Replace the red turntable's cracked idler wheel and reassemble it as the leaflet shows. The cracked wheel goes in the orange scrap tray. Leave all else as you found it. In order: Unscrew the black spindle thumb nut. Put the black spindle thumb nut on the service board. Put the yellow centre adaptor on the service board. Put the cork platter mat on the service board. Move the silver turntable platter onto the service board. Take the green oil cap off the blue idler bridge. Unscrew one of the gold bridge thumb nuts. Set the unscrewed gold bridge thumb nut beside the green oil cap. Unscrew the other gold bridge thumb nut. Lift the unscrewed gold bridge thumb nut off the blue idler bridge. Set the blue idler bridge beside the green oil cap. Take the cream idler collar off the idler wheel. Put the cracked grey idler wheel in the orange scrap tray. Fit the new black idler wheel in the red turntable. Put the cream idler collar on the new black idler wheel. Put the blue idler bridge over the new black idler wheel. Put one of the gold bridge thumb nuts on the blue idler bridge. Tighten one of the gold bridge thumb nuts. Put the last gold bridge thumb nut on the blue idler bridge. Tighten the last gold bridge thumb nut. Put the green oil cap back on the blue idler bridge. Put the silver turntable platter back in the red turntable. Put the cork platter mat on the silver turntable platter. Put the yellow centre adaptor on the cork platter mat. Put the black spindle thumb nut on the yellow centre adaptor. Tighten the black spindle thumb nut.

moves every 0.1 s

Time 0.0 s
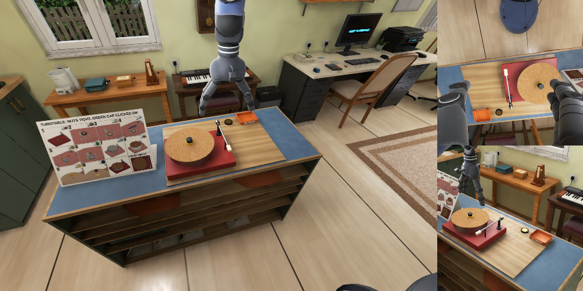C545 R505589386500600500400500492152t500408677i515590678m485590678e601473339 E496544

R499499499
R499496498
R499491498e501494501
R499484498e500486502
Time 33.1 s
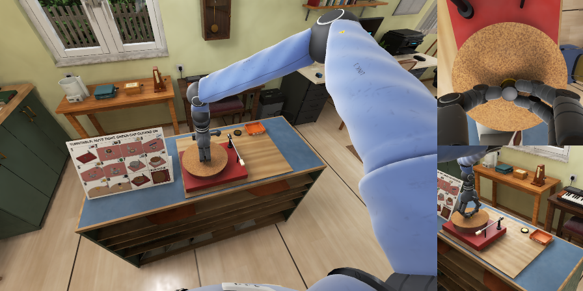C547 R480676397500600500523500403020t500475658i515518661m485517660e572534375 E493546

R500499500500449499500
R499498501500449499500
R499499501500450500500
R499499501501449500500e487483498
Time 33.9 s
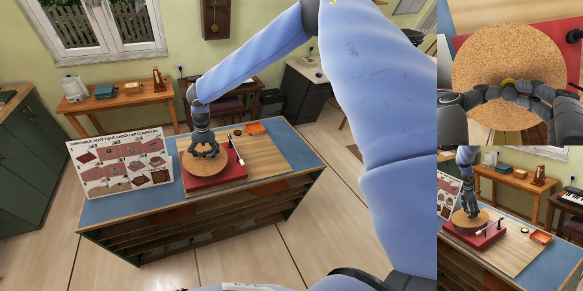C547 R480676397501600500600499507019t500475658i515518661m485517660e559517372 E493546

R498498500500447501500e482482495
R498498500500447501500
R498499500500446500500
R498498500500447500500
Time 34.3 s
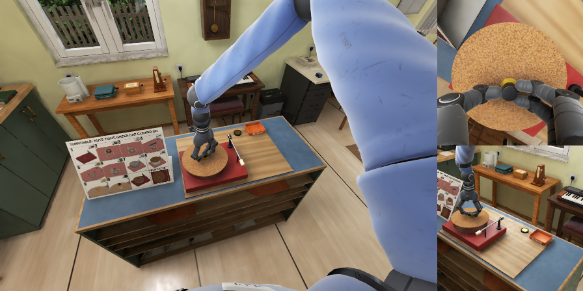C547 R480676397500600500566500575019t500475658i515518661m485517660e551509370 E493546

R498498499500460500500
R498498499500481500500
hold
hold
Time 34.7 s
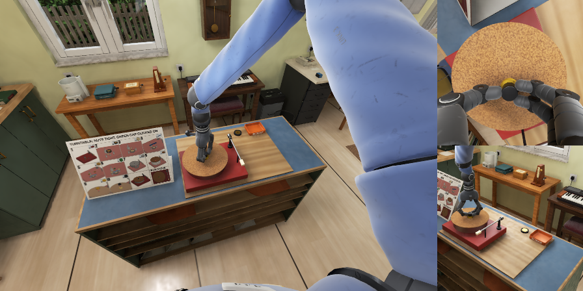C547 R481676397500600500525500597019t500475659i515518661m485517661e547505368 E493546

R498498499500502500500t500505498i500494497m500494497
R499498498500504500500t500502499i500498499m500498499e509510504
R499498498500513500500t500499500i500501500m500501500e524522509
R499498499500524500500t500498500i500502500m500502500e533533512
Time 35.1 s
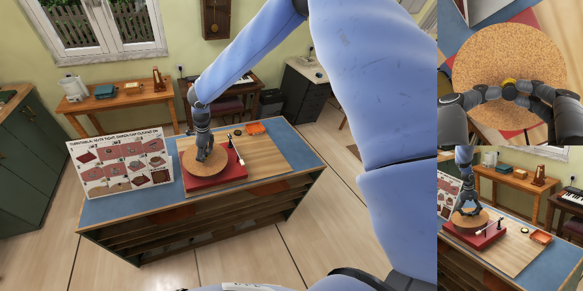C547 R481675397500600500529500596020t500475659i515518661m485518661e552508369 E493546

R499498499500537500500t500496500i500503500m500503500
R499499499500547500500t500496500i500506500m500505500
R498499499500552500500t500493500i500510499m500510499
R498499498500554500500t500497500
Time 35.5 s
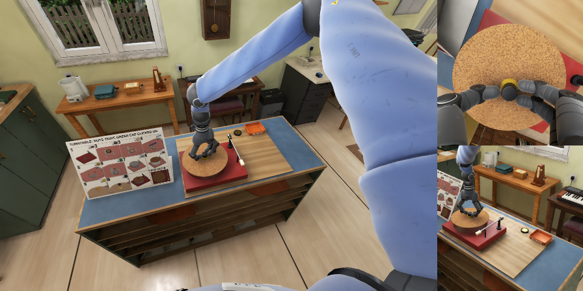C547 R480675397500600500583500556032t500469659i515524661m485524661e562520372 E493546

R499499498501553500500t500499500
R499499499501552500500t500502500
R500499499500552500500e511521503
R499499499500551500500
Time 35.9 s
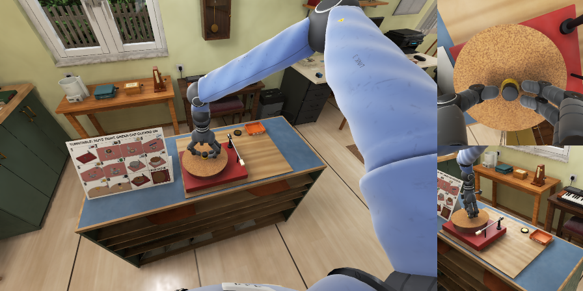C547 R480675397500600500598500481037t500469659i515529660m485529660e569529374 E493546

R499499499500550500500
R499499498500551500500
R499499498501551500500e506520502
R499499498501551499500
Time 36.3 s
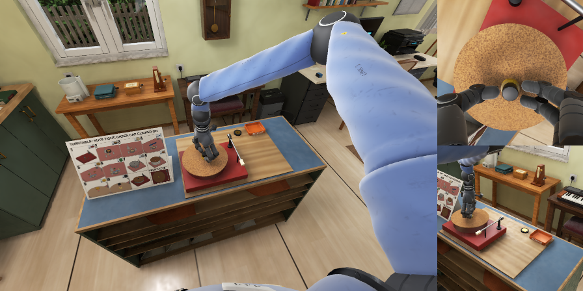C547 R480675397500600500560500420037t500470659i515529660m485529660e573537375 E493546

R499499499500550500500
R499500499500549500500e503513501
R499499499500547500500e502506500
R498498499500544500500
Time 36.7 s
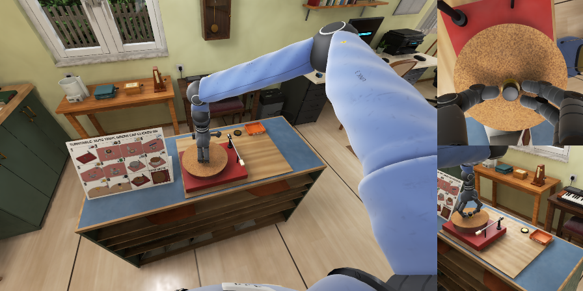C547 R480675397500600500492500400037t500470659i515529660m485529660e575541375 E493546

R499499498500545500500
R499498499501548500500
R500499499501550500500e504517501
R499500499500551500500
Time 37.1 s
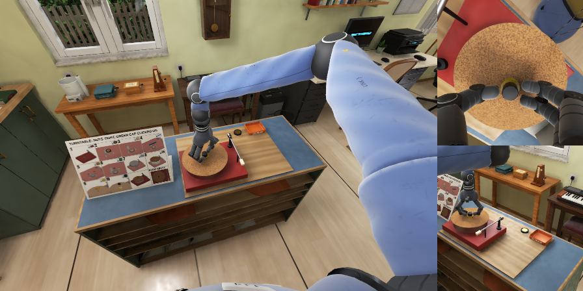C547 R480675397500600500431500428037t500470659i515529660m485529660e578549375 E493546

R498499499500551500500
R499501498500550500500e504518500
R499498499501550500500
R499498499500550500500
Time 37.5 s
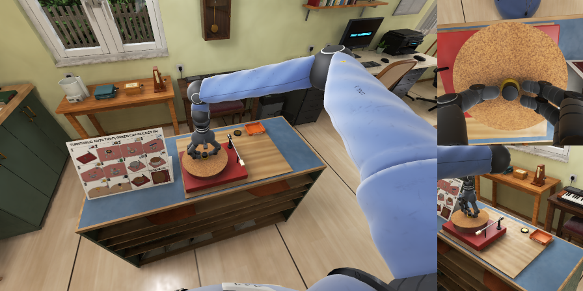C547 R480676397500600500400500494037t500470659i515529660m485529660e580555375 E493546

R499499498500551500500e503514499
R499500498500551500500
R499498499501550500500
R499499499500550500500
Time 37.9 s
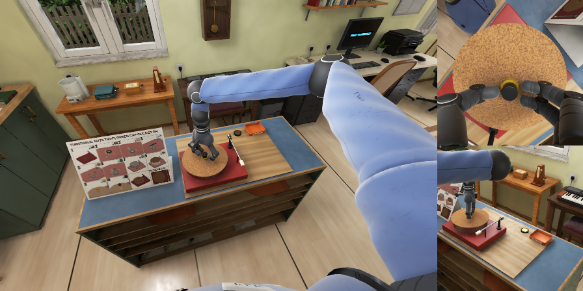C547 R480676397500600500423500564037t500470659i515529660m485529660e581562374 E493546

R499499499500550500500e502513499
R499499499500547500500
R499499499501530500500
R499499498
